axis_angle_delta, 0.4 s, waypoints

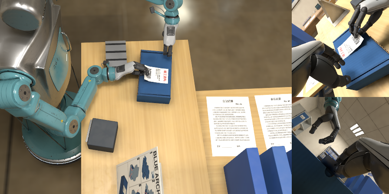R 480 76 92, 86 8 -51, 49 15 86, 0, tips 15 44 124, 21 56 125, 4 54 124. L 560 193 131, 0 0 -100, -14 99 0, 30, tips 15 -25 124, 21 -69 125, 4 -70 125. Base. Camera 471 -662 1453, 2 41 -91, 99 10 6

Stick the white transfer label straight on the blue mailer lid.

right position: 0.0 0.0 0.0; thumb: 0.0 0.8 -0.3; index: 0.0 -0.3 -0.1; middle: 0.0 -0.2 -0.1
left position: 0.6 -10.5 -2.8; gripper: 3.0; thumb: 0.0 0.0 0.0; index: 0.0 0.0 0.0; middle: 0.0 0.0 0.1
